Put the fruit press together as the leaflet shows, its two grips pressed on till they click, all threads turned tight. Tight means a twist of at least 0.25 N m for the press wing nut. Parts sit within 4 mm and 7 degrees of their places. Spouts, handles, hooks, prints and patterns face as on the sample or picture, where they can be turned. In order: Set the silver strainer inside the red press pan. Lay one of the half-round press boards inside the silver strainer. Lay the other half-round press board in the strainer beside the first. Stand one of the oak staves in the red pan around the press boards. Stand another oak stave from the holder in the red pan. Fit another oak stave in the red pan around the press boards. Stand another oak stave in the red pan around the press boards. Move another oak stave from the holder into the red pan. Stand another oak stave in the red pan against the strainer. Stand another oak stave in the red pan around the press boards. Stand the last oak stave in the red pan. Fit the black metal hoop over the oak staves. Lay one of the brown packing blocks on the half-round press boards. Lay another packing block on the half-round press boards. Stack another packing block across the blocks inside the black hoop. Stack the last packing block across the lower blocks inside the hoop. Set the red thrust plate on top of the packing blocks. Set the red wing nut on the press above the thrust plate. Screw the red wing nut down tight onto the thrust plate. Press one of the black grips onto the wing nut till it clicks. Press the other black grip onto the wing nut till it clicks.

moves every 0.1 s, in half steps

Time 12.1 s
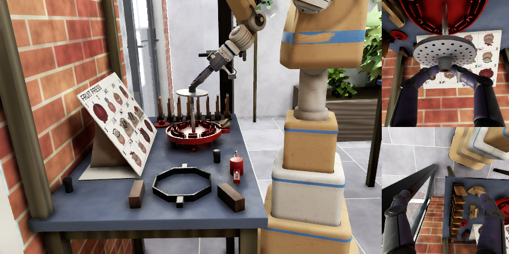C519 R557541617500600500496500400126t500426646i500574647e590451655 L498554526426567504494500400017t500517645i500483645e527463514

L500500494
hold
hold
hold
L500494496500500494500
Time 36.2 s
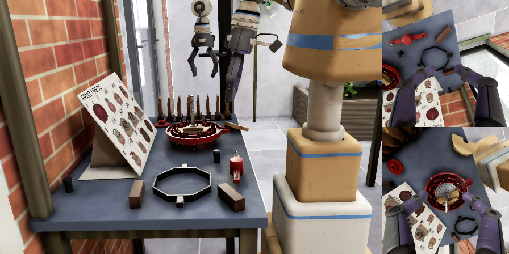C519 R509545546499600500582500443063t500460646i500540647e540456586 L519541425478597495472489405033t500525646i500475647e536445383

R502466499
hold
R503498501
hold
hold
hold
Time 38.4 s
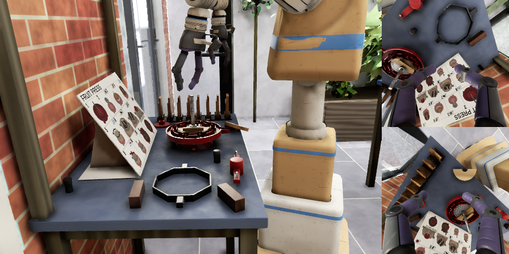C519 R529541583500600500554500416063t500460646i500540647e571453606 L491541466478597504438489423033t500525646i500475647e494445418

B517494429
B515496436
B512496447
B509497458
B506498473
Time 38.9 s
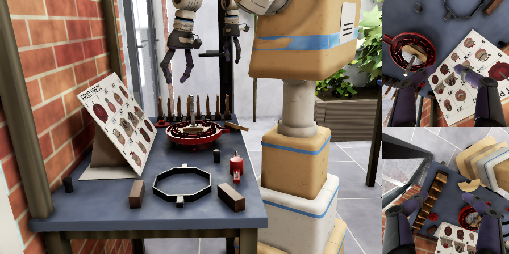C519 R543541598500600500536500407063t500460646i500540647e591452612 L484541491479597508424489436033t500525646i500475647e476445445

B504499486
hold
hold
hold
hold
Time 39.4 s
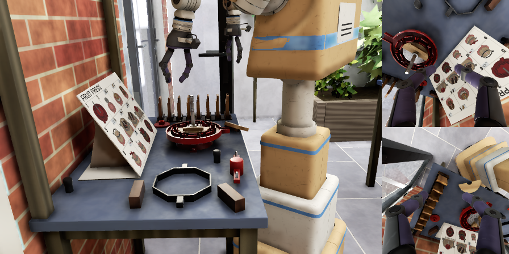C519 R544541598500600500535500406063t500460646i500540647e593453613 L484541492479597509423489437033t500525646i500475647e474445448

hold
R499494479499486503500t500502500i500498500
R494494455498472505500t500504499i500494499
R490516427495450510500t500501500i500499500
R488546411494434513500
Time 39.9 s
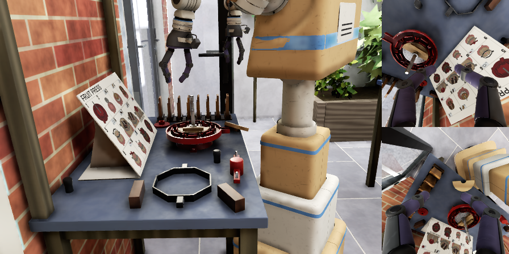C519 R543544588496600497557500418059t500462646i500537646e591453612 L484541492479597509423489437033t500525646i500475647e474445448

R488562411494422517500t500499500i500502500
R489562425494420519500
R492562439498418522500e478542504
R494562445500418523500e480542503
R496562448503420525500
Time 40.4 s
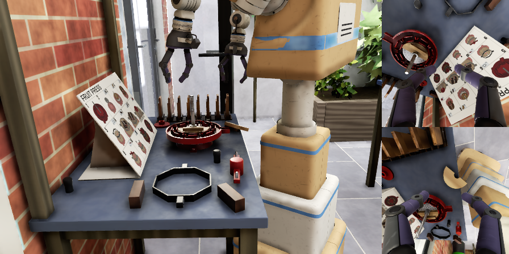C519 R539560570484598488596513476060t500461646i500538646e584463612 L484541492479597509423489437033t500525646i500475647e474445448

R494566451503422526500
R494576455506422528500
R497586456509422529500
R497594463511430528500
R498592473510442526500
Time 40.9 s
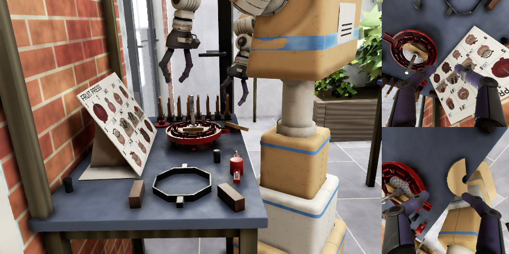C519 R537582559472594479585534540060t500461646i500538646e579482613 L484541492479597509423489437033t500525646i500475647e474445448

R501578485507456519500
R502554495505472513500e519562506
R502526499503488507500
hold
hold
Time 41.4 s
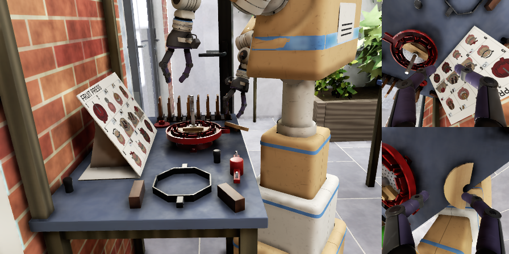C519 R537591558469592477574539555060t500461646i500538646e582495614 L484541492479597509423489437033t500525646i500475647e474445448

hold
R504516499
R504532499
R504540499500498500500
R503538497
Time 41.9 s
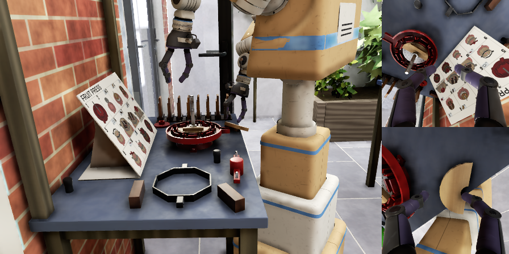C519 R537598558469592477574539555060t500461646i500538646e582499613 L484541492479597509423489437033t500525646i500475647e474445448

R503534497
R502526499
R502512499e508518499
hold
hold
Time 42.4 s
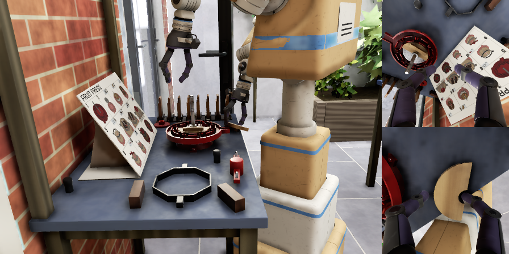C519 R538603557469592477574539555060t500461646i500538646e583504612 L484541492479597509423489437033t500525646i500475647e474445448

Rt500506500i500494500
R502498499t500512500i500488500
Rt500512500i500488500
Rt500512500i500488500
Rt500504499i500493499
Rt500516494i500475491
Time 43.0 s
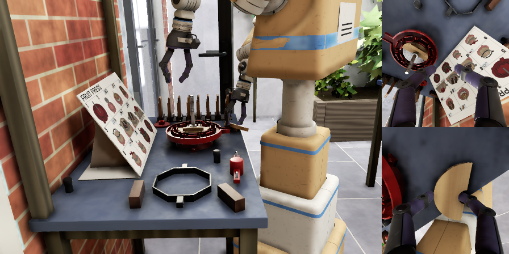C519 R538603557469592477574539555041t500472646i500529647e583504612 L484541492479597509423489437033t500525646i500475647e474445448

Rt500528488i500459480
Rt500531486i500456477
Rt500532486i500454477
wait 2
R502480499i500454476 L503478501505502492500t500498500i500505499
R502458499498500501500 L503456507513504482500t500489497i500517495
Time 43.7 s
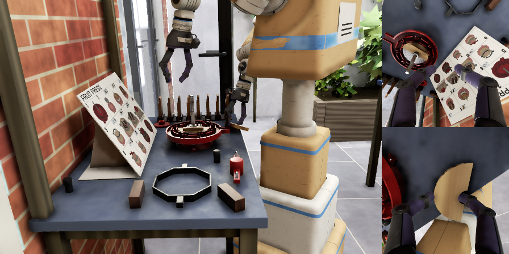C519 R538602557469592477574539555038t500474645i500528646e583504612 L484540493481598510423491437032t500525646i500476646e474445446

R502432499493496505500 L505438519521508471500t500496499i500507498
R500414500488490509500 L510434533527510464500t500487496i500519493
R494398502482484513500 L511440541530510459500t500505502i500492503
R488384502475478518500 L512450544531510458500
R483380500469474525500e570450534 L511460545533510458500t500508503
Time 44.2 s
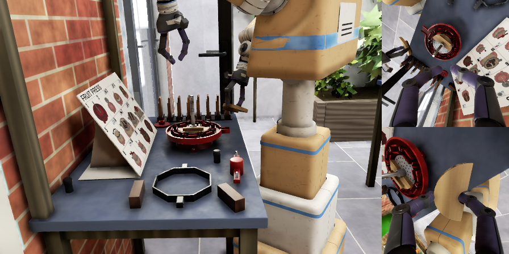C519 R536580557464585463564552556038t500474645i500528646e593491620 L486525501513594532421529446020t500520645i500484645e473451425

R480384497466472530500e570462527 L510466543534510460500
R479396495467472532500 L511470541534510460500
R477400496466474534500 L511474541536510459500
R474406495467476538500 L512478543537510461500e488548490
R474410495467478538500 L512480544537508461500
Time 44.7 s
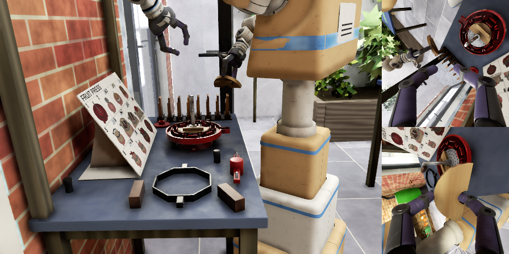C519 R530553556456559433533581549038t500474645i500528646e608486625 L490518513546570554435568468028t500523646i500478647e470464418

R471408492466480540500 L514480548537508461500
R467408491468482540500 L514482550537506461500
R459400488469486542500 L517484556537506461500
R453396483470488539500 L519488561537506461500
R455404483474492533500e465512492 L520494565535506463500
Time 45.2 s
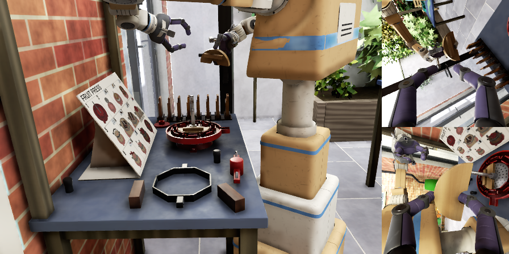C519 R520527553453521414495596527038t500474645i500528646e608491624 L493513527568531566461592497028t500523646i500478647e465479423

R456418485480494527500e462510491 L522502564530504467500
R465448485486498520500 L518512549523502476500
R474480488490500512500 L514518531517500483500
L511514513
R499498496
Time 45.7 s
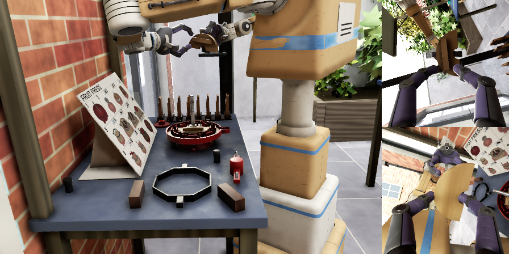C519 R512516550454504412480597515037t500474645i500528646e601494622 L496515538573505568480597515028t500523646i500478647e464493434

hold
hold
R502498499
hold
L503498501
R503498501 L505496502
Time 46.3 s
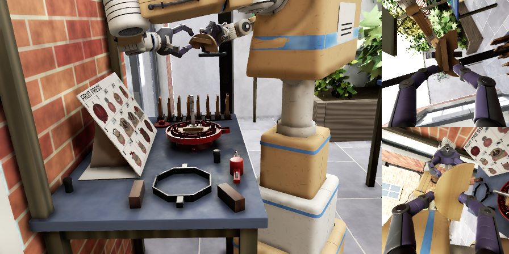C519 R511516550453504412480597515037t500474645i500528646e601494622 L496515538573505568480597515028t500523646i500478647e464493434

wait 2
L502498499
hold
L506498504499500498500
L516498515496498495500
R502496499 L524500525493498492500
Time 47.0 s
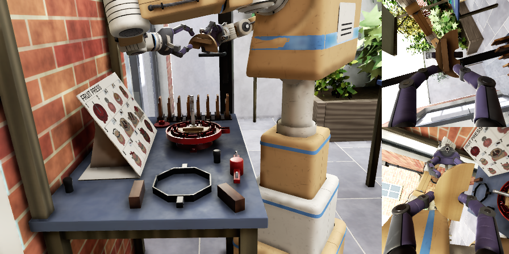C519 R511516550453504412480597515037t500474645i500528646e601494622 L498515540573504568481597514028t500523646i500478647e464493435

L525500527492498495500
L524498523494500496500
L519496516
L515498511
hold
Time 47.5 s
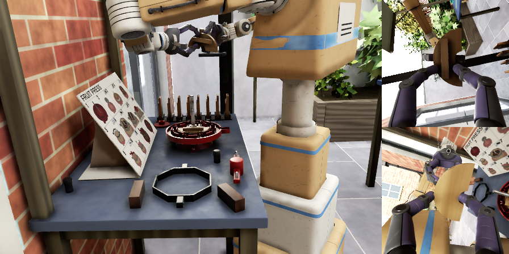C519 R511516550453504412480597515037t500474645i500528646e601494622 L502516546573505568485598510028t500523646i500478647e464495440

hold
Lt500495500i500505500
R501498497
Lt500495500i500505500
Lt500495500i500505500
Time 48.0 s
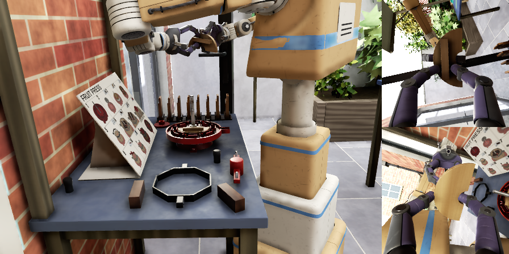C519 R511516550453504412480597515037t500474645i500528646e601494622 L503516546573504568485598510019t500518646i500482647e464495440

Lt500495500i500505500
Lt500495500i500505500
Li500505500
Lt500495498i500508497
Lt500483491i500524487
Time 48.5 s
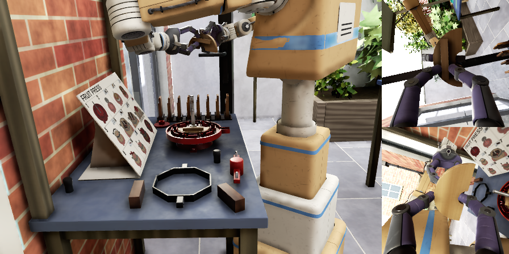C519 R511516550453504412480597515037t500474645i500528646e601494622 L503516546573504568485598510011t500513647i500486647e464495440

Lt500473484i500538475
Lt500470481i500541471
Lt500472484i500539474
Lt500478488i500532481
Lt500484493i500524488
Lt500487494i500521490
Rt500525490i500462483
Rt500510497i500484496
R504496500t500499500i500501500
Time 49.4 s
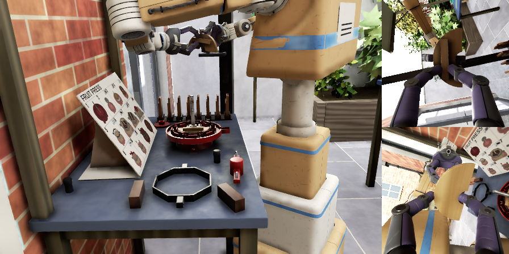C519 R511516550453504412480597515039t500473645i500529646e601494622 L503516546573505568485598510008t500512646i500488646e464495440

Rt500497500i500503500
R505498502t500495500i500504500
R513498518t500491500i500507500
R522496537i500507500
R535500547507500491500i500504500
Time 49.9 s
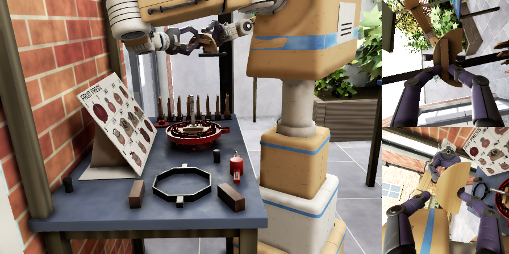C519 R514516555453505412481597515057t500464645i500537647e604494623 L503516546573505568485598510008t500512646i500488646e464495440

R543508546518500478500i500501500
R547514540527502469500t500499501
R547518536531504463500 L501498497
R548520531534506460500 L494510489490500502500
R548522531536506459500 L487528482477500502500
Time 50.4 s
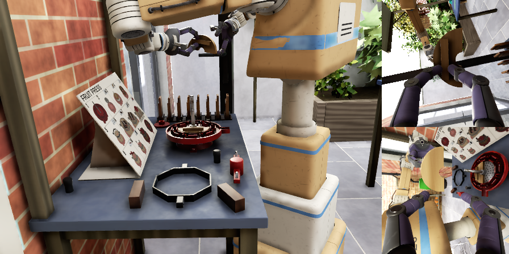C519 R526522565456539419510592539058t500462646i500537647e614480626 L502518545573508568484599505008t500512646i500488646e464494440

R548522531536508459500 L480554475461500504500e496468506
R546522532536510459500 L478576474447500507500
R546522532537512461500 L479582478440498510500
R548522531539514462500e493438486 L482578481435494509500
R550522530538514464500 L486568486436492511500
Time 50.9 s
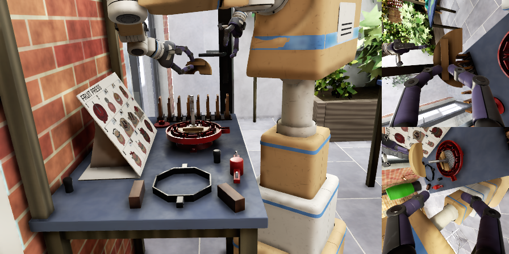C519 R538529575468574441543566561058t500462646i500537647e617466624 L496538540570543557480589459008t500512646i500488646e463486443

R550522530538516464500 L491564486437490513500
R547524529538516464500 L491560488439488514500
R545524530541518466500 L494560489439484514500
R545524530542520469500 L493562492438482517500
R547524527541520472500 L495566493441482520500e525476591
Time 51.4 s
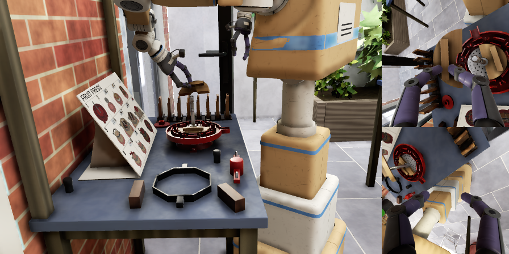C519 R550537584486596474568528568058t500462646i500537647e612454619 L493555537557575533480552417008t500512646i500488646e465478458

R544524526540518475500 L497574493442480522500t500484493i500522489
R538520522535516478500 L495580493445478523500t500481491i500527486
R529514515526512484500 L498584494450478521500t500478489i500531483
R519508510519508489500 L499584496456480521500t500481491i500527486
R510504505511504494500 L500570496468484518500t500479489i500531483
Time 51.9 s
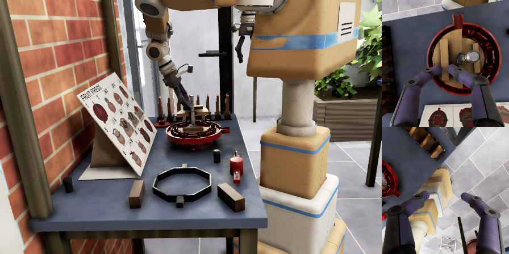C519 R558541590499600499578501563058t500462646i500537647e602449615 L492577535539592504491508401008t500512646i500488646e475481482

L503552497478490515500t500476487i500534479
R503498497 L503526497490496508500
L503508497497498503500t500482491i500526486
Lt500486494i500520491
hold
